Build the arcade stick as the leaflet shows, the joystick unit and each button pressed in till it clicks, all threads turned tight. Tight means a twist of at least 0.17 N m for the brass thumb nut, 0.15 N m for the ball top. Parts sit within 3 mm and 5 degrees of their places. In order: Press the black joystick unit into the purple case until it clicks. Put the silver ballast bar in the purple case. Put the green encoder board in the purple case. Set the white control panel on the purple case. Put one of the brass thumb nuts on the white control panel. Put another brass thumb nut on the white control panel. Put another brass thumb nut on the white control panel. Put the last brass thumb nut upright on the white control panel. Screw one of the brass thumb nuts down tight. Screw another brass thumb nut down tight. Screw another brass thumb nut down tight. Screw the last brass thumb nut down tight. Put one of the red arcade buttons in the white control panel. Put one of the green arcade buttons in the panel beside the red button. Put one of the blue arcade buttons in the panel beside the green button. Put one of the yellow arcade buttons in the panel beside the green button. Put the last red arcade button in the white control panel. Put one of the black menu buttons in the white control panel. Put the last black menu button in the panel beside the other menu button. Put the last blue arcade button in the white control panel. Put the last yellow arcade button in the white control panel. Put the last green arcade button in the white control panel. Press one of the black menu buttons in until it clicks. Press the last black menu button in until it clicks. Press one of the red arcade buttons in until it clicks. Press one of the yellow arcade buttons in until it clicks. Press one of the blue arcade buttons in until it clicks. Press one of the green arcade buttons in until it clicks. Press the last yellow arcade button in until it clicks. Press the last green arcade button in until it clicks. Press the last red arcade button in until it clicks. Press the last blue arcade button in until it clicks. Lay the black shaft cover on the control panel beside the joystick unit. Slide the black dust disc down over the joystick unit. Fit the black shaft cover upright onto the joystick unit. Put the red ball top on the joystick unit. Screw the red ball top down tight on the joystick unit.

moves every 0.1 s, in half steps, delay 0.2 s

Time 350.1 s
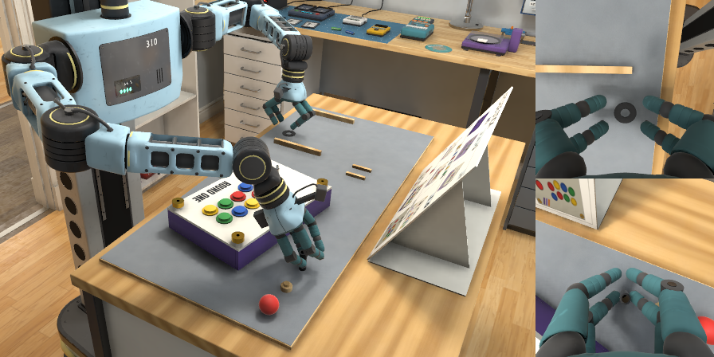C531 R523657446552585493487500401000t518493628i519504627m481512630r481487630e418603452 L517659587493599487413500549040t519528612i519472612m481472612r481528612e486597662

Rt500493503i500510504
Rt500497502i500506503
R496496499
R496486499
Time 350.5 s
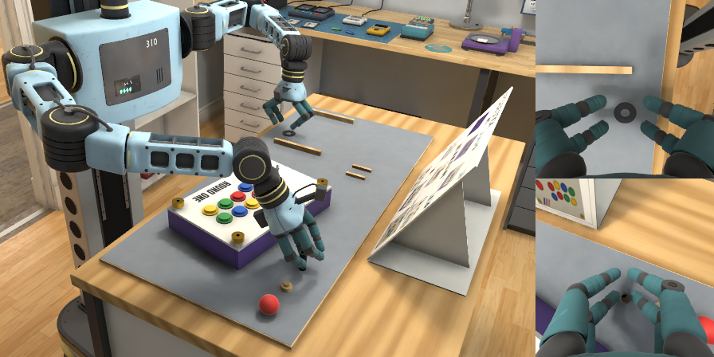C531 R523657446552585493487500401010t518486631i519513631m481514631r481486632e418603452 L517659587493599487413500549040t519528612i519472612m481472612r481528612e486597662

R496470501
R495448515m500499500r500501499
R491432533
R484428561
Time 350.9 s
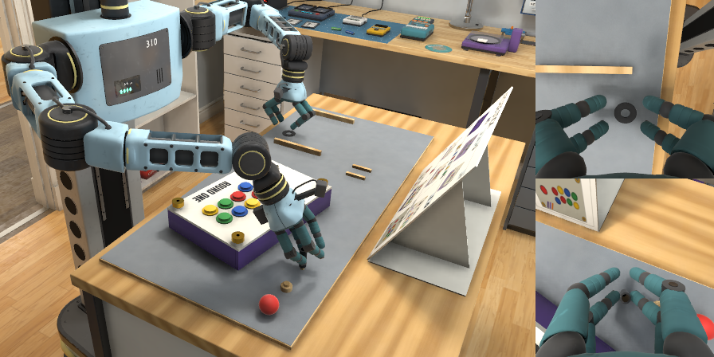C531 R522652447552585493487500401011t518486632i519514632m481514631r481486632e417601452 L517659587493599487413500549040t519528612i519472612m481472612r481528612e486597662

R480434586r500502499
R477442602m500498499
R475448609502500499500
R475454613
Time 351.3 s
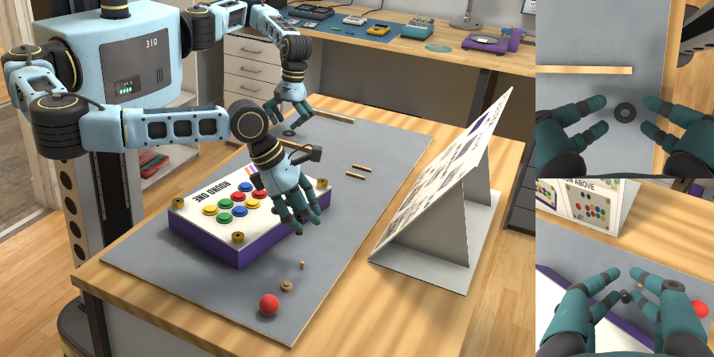C531 R520640460552585492487499401011t518487632i519514632m481514631r481486631e415595450 L517659587493599487413500549040t519528612i519472612m481472612r481528612e486597662

R473458614e515466512
R474464616
R474466618r500502500
R475474613m500498500
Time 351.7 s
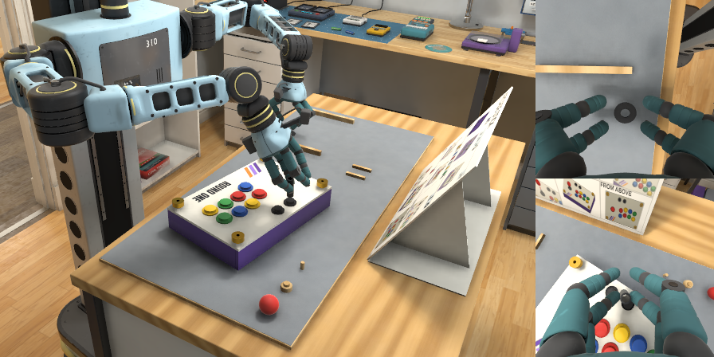C531 R516632480553585493487500401011t518487632i519514632m481514631r481486631e417589452 L517659587493599487413500549040t519528612i519472612m481472612r481528612e486597662

R474480605
R479492584
R484502561
R491506533
